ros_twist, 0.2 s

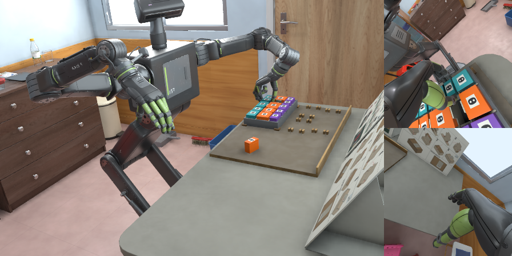R 377 -442 251, 0 0 -100, 100 0 0, 96, tips 15 -12 123, 21 106 124, 4 106 125, -13 107 122, -28 104 102. L 343 288 59, 2 -4 -100, 100 10 2, 35, tips 15 -22 124, 23 -72 125, 6 -72 125, -10 -43 56, -22 -42 51. Camera 1075 -1122 658, -58 70 -41, 79 60 -10

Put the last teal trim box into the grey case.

right_twist: {linear: {x: 0.000, y: 0.000, z: 0.000}, angular: {x: 0.00, y: 0.00, z: 0.00}}
right_gripper: {position: 0.096}
right_thumb: {thumb_x: 0.000, thumb_y: 0.000, thumb_z: 0.000}
right_index: {index_x: 0.000, index_y: 0.000, index_z: 0.000}
right_middle: {middle_x: 0.000, middle_y: 0.000, middle_z: 0.000}
right_ring: {ring_x: 0.000, ring_y: 0.000, ring_z: 0.000}
right_little: {little_x: 0.000, little_y: 0.000, little_z: 0.000}
left_twist: {linear: {x: 0.000, y: 0.000, z: 0.000}, angular: {x: 0.00, y: 0.00, z: 0.00}}
left_gripper: {position: 0.035}
left_thumb: {thumb_x: 0.000, thumb_y: 0.035, thumb_z: 0.005}
left_index: {index_x: 0.000, index_y: -0.015, index_z: 0.000}
left_middle: {middle_x: 0.000, middle_y: -0.020, middle_z: 0.001}
left_ring: {ring_x: 0.000, ring_y: 0.000, ring_z: 0.000}
left_little: {little_x: 0.000, little_y: 0.000, little_z: 0.000}
